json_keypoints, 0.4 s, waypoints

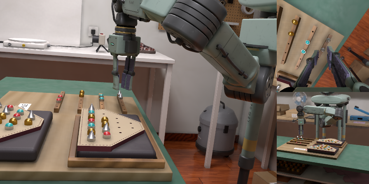R 570 -135 78, 0 0 -100, -88 -47 0, 26. Camera 671 789 258, -16 -96 -21, -99 15 9
{"arm": {"points": [570.8, -134.7, 198.5, 590.7, -124.2, 78.4, 550.3, -145.5, 78.6]}}

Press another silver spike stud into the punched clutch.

{"arm": {"points": [570.8, -135.3, 193.8, 590.8, -124.6, 73.8, 550.3, -145.9, 73.9]}}
